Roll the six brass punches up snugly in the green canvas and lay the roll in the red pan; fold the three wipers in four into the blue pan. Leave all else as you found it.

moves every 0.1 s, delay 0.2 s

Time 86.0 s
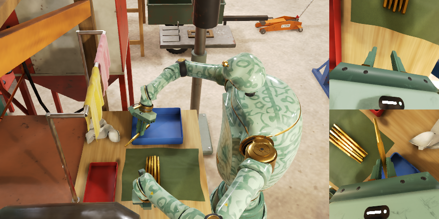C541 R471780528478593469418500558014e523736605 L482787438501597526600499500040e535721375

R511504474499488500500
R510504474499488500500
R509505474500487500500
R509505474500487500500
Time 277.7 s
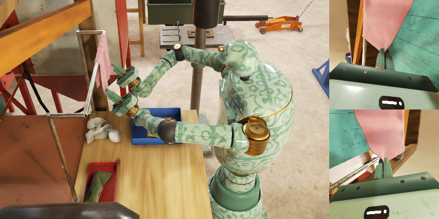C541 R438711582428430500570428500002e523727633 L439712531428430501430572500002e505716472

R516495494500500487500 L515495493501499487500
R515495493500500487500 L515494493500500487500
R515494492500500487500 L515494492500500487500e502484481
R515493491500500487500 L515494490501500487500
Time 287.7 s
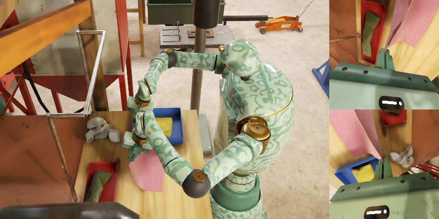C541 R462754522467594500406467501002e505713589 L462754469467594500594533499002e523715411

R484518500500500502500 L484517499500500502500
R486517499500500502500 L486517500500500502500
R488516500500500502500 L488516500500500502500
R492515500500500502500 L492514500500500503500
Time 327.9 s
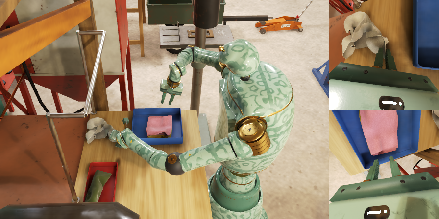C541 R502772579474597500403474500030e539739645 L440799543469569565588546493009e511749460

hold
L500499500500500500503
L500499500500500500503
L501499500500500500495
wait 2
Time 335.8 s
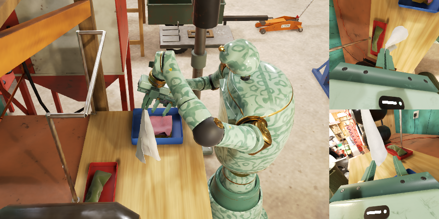C541 R492757543458509410409500542048e572778631 L480699488463593500593537500002e532670426

hold
hold
hold
hold
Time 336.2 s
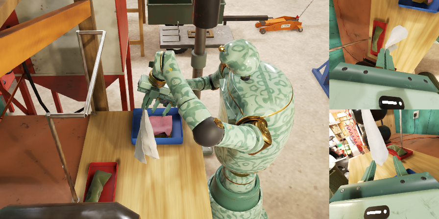C541 R492757543458509410409500542048e572778631 L480699488463593500593537500002e532670426

hold
hold
hold
hold
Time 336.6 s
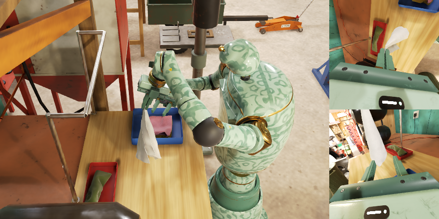C541 R492757543458509410409500542048e572778631 L480699488463593500593537499002e532670426

hold
hold
hold
hold
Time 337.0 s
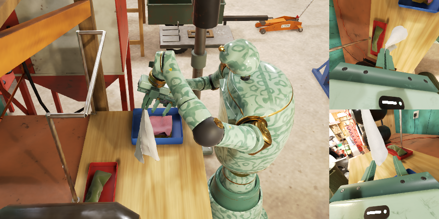C541 R492757543458509410409500542048e572778631 L480699488463593500593537499002e532670426

hold
hold
hold
hold
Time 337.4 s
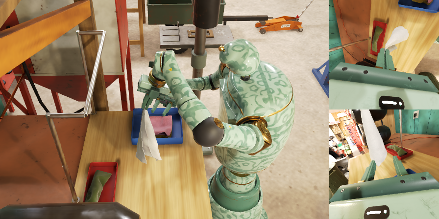C541 R492757543458509410409500542048e572778631 L480699488463593500593537499002e532670426

hold
hold
hold
hold
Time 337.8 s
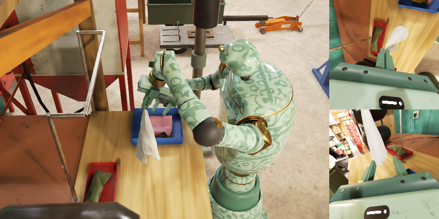C541 R492757543458509410409500542048e572778631 L480699488463593500593537499002e532670426

hold
hold
hold
hold
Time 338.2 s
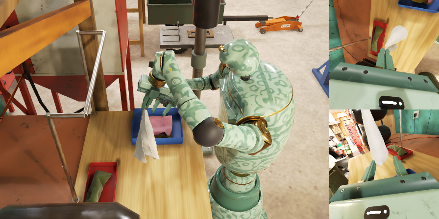C541 R492757543458509410409500542048e572778631 L480699488463593500593537499002e532670426

hold
hold
hold
hold
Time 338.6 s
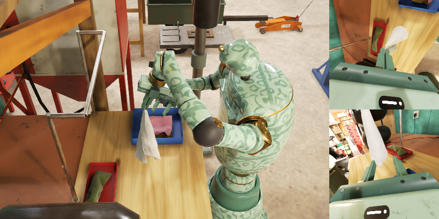C541 R492757543458509410409500542048e572778631 L480699488463593500593537499002e532670426

hold
hold
hold
hold
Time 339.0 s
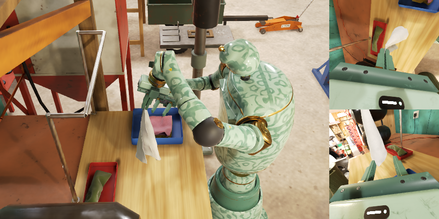C541 R492757543458509410409500542048e572778631 L480699488463593500593537499002e532670426

hold
hold
hold
hold
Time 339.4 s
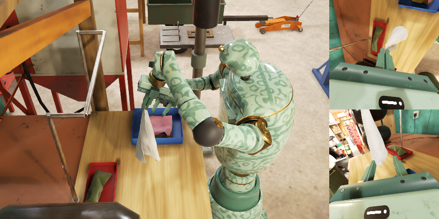C541 R492757543458509410409500542048e572778631 L480699488463593500593537499002e532670426

hold
hold
hold
hold
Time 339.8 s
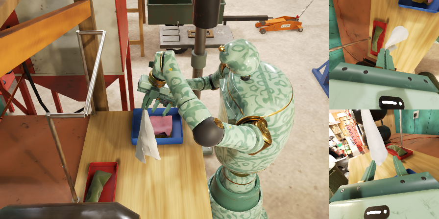C541 R492757543458509410409500542048e572778631 L480699488463593500593537499002e532670426

hold
hold
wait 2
L500500500502494500500
L500500500505487499500
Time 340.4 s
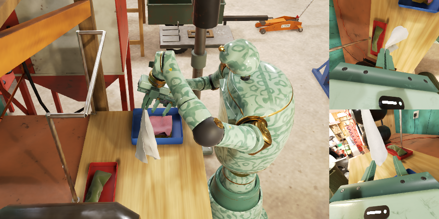C541 R492757543458509410409500542048e572778631 L480699488463593500593537499002e532670426

L500500501506485499500
L500500501505486500500
L500500500505486500500
L500500501505486499500
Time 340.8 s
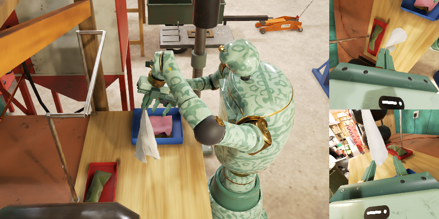C541 R492757543458509410409500542048e572778631 L480700489463593500591536519002e533668427

L500500501505486499500
L499500501505485500500
L499500500505485500500
L500500500505486500500
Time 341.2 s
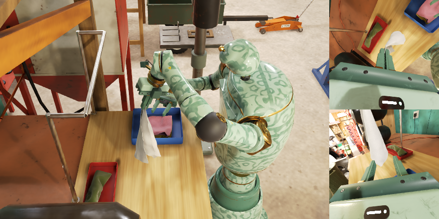C541 R492757543458509410409500542048e572778631 L480700489464593499585533541002e534666428

L500500501505486500500
L500500501505486499500
L500500501506486499500
L500500501506486500500
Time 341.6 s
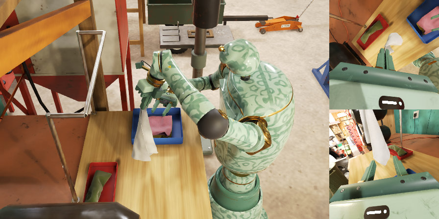C541 R492757543458509410409500542048e572778631 L479700489465594498574529561002e535664429

L500500500505485500500
L500500501505485500500
L499500501505486500500
L499500501505486499500
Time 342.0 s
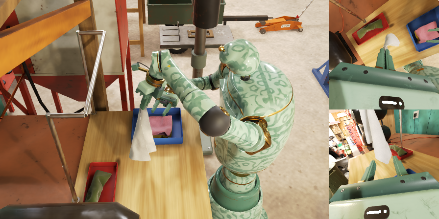C541 R492757543458509410409500542048e572778631 L479701490466594499558522578002e537662430

L500500501505485499500
L500500501505486500500e499500501
L500500500505486500500
L500500500505486499500
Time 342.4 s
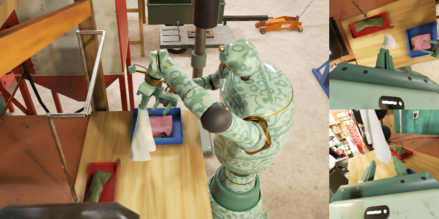C541 R492757543458509410409500542048e572778631 L478701490467594499540515591002e537661432

L500500501505486499500e499501501
L500500501505485500500e496504499
L499500500505485500500
L499500501506486500500
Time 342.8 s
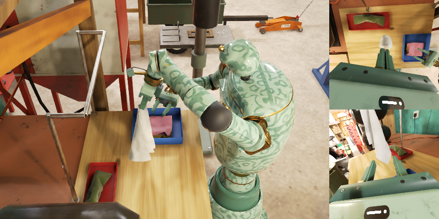C541 R492757543458509410409500542048e572778631 L478701490468595499519507598002e536661432

L500500501506486500500e499500500
L500500501505487500500e497503499
L500500500503492500500
L500500500
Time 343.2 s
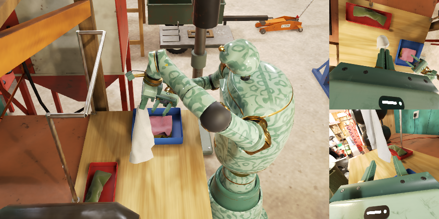C541 R492757543458509410409500542048e572778631 L478701491469595500497499600002e536661432

hold
hold
hold
hold
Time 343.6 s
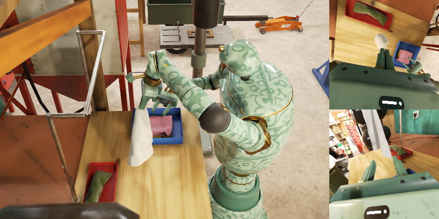C541 R492757543458509410409500542048e571778631 L478701491469595501493497600002e536662432

hold
L501499500500499500500
hold
hold
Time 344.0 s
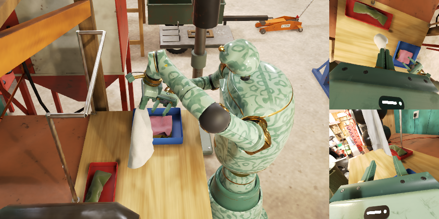C541 R492757543458509410409500542048e572778631 L478701491469595500493497600002e536661432

hold
hold
hold
hold
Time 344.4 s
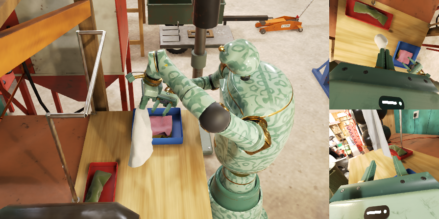C541 R492757543458509410409500542048e572778631 L478701491469595500492497600002e536661432

hold
hold
hold
hold
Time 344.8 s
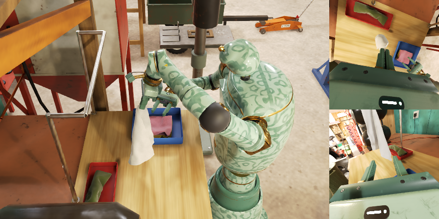C541 R492757543458509410409500542048e572778631 L478701491469595500492497600002e536661432

hold
hold
hold
hold
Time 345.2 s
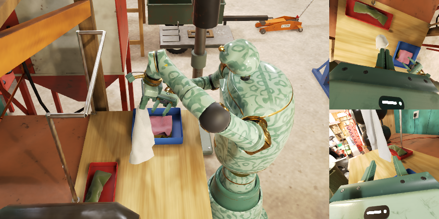C541 R492757543458509410409500542048e572778631 L478701491469595500492497600002e536661432

hold
hold
hold
hold
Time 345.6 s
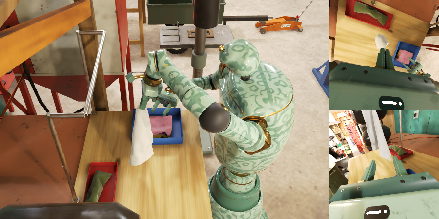C541 R492757543458509410409500542048e572778631 L478701491469595500492497600002e536661432

hold
hold
hold
hold
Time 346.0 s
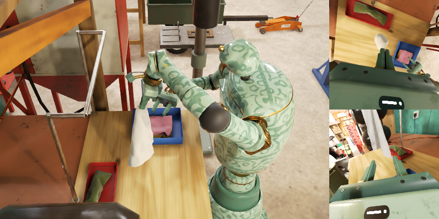C541 R492757543458509410409500542048e572778631 L478701491469595500492497600002e536661432

hold
hold
hold
hold
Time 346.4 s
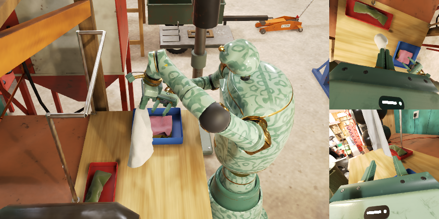C541 R492757543458509410409500542048e572778631 L478701491469595500492497600002e536661432

hold
hold
hold
hold
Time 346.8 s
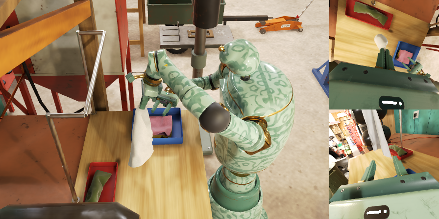C541 R492757543458509410409500542048e572778631 L478701491469595500492497600002e536661432

hold
hold
hold
hold
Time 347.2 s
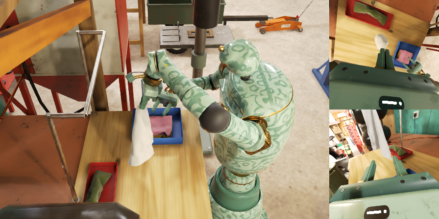C541 R492757543458509410409500542048e572778631 L478701491469595500492497600002e536661432

hold
hold
hold
hold
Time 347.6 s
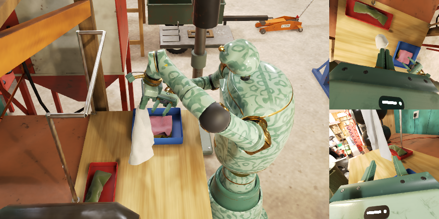C541 R492757543458509410409500542048e572778631 L478701491469595500492497600002e536661432

hold
hold
hold
hold
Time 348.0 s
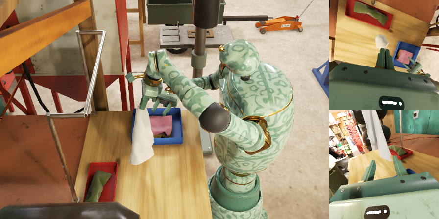C541 R492757543458509410409500542048e572778631 L478701491469595500492497600002e536661432

hold
hold
hold
hold
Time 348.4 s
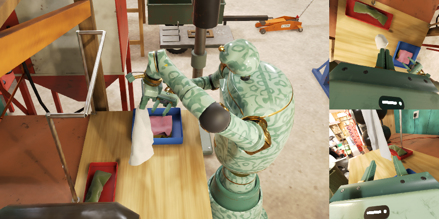C541 R492757543458509410409500542048e572778631 L478701491469595500492497600002e536661432

hold
hold
hold
hold
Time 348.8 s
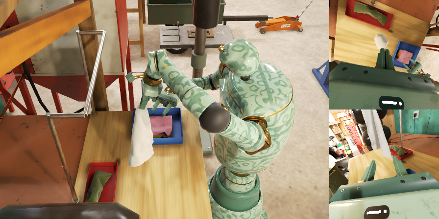C541 R492757543458509410409500542048e572778631 L478701491469595500492497600002e536661432

hold
hold
hold
hold
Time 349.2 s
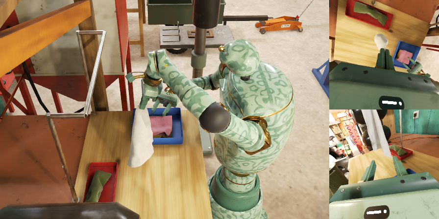C541 R492757543458509410409500542048e572778631 L478701491469595500492497600002e536661432

hold
hold
hold
hold
hold
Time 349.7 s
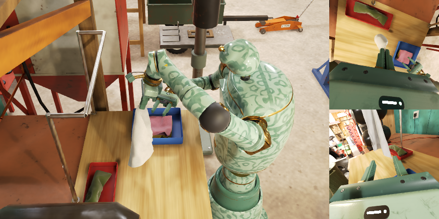C541 R492757543458509410409500542048e572778631 L478701491469595500492497600002e536661432

hold
hold
hold
hold
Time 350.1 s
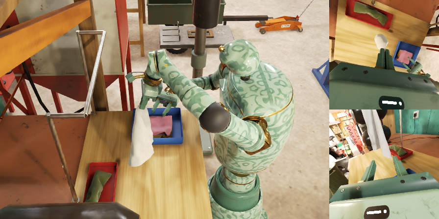C541 R492757543458509410409500542048e572778631 L478701491469595500492497600002e536661432

hold
hold
hold
hold
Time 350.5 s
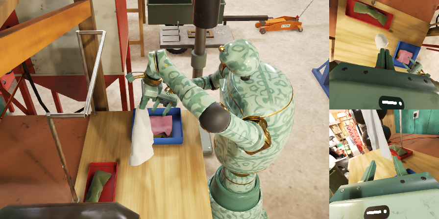C541 R492757543458509410409500542048e572778631 L478701491469595500492497600002e536661432

hold
hold
hold
hold
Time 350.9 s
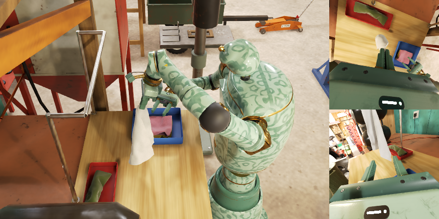C541 R492757543458509410409500542048e572778631 L478701491469595500492497600002e536661432

hold
hold
hold
hold
hold
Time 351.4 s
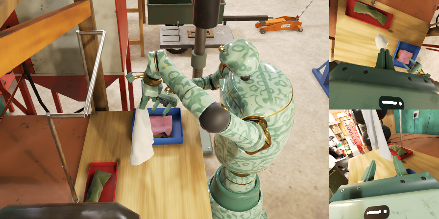C541 R492757543458509410409500542048e572778631 L478701491469595500492497600002e536661432

hold
hold
hold
hold
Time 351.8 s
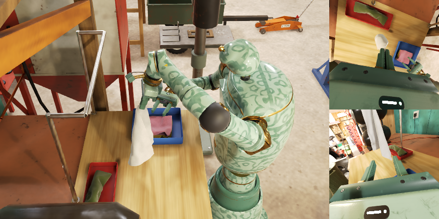C541 R492757543458509410409500542048e572778631 L478701491469595500492497600002e536661432

hold
hold
hold
hold
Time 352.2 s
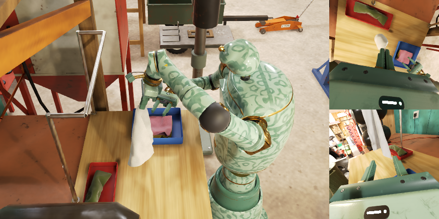C541 R492757543458509410409500542048e572778631 L478701491469595500492497600002e536661432

hold
hold
R500500498
R500499488500501500500
R501498477500502500496
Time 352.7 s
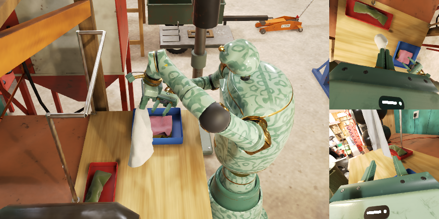C541 R492757543458509410409500542048e571778631 L478701491469595500492497600002e536661432

R501497473500502500500
R500497473501502499496
R500497473501503499500
R500497473501503500497
